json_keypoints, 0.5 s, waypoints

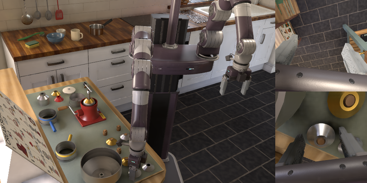R 556 -256 31, 1 0 -100, -91 42 0, 72. L 405 198 363, 0 0 -100, 0 100 0, 94. Base. Camera 1415 -415 1012, -84 14 -53, 12 99 6
{"right": {"points": [555.5, -256.3, 151.4, 598.0, -275.1, 31.5, 514.3, -236.8, 31.2]}, "left": {"points": [405.0, 197.5, 482.8, 404.8, 254.6, 362.8, 404.8, 140.6, 362.8]}, "base": [0.0, 0.0, 0.000]}

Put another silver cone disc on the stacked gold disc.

{"right": {"points": [555.5, -256.4, 150.9, 587.5, -270.4, 31.2, 525.7, -242.1, 30.6]}, "left": {"points": [405.2, 197.6, 482.7, 404.9, 254.7, 362.8, 404.9, 140.7, 362.7]}, "base": [0.1, 0.1, 0.000]}
